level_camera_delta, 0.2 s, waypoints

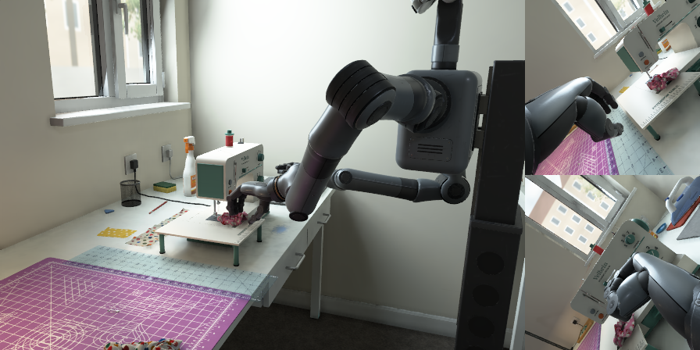R 60 319 1424, -85 -10 -52, -52 0 85, 0, tips 28 42 81, 23 47 124, 6 44 75, -13 40 67. L -43 372 1106, -38 89 27, 73 46 -51, 30, tips 17 -24 123, 26 -70 125, 6 -70 124, -15 -70 121. Base. Camera 549, 0 23 97, 100 -1 0

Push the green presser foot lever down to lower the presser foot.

R458527494500500500500t500500498i500502500m500500501r500500501 L500500500500500500499t500500500i500500500m500501500r500500500 B500500500
